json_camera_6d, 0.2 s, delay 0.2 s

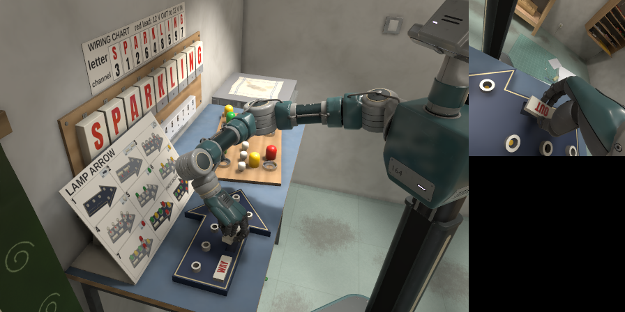R -8 208 939, -4 84 55, 88 29 -39, 22, tips 15 28 124, 24 65 125, 6 65 126, -10 43 56, -22 42 51. Base. Camera 758, 3 -83 -55
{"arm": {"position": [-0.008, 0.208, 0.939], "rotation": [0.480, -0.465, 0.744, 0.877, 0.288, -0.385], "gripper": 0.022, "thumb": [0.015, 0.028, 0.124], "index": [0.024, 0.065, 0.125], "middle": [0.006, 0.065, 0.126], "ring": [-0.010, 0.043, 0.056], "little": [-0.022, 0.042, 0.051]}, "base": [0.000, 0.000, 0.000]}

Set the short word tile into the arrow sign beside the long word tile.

{"arm": {"position": [-0.006, 0.227, 0.945], "rotation": [0.284, -0.513, 0.810, 0.958, 0.179, -0.223], "gripper": 0.007, "thumb": [0.016, 0.050, 0.117], "index": [0.023, 0.054, 0.122], "middle": [0.005, 0.053, 0.121], "ring": [-0.010, 0.043, 0.056], "little": [-0.022, 0.042, 0.050]}, "base": [0.000, 0.000, 0.000]}
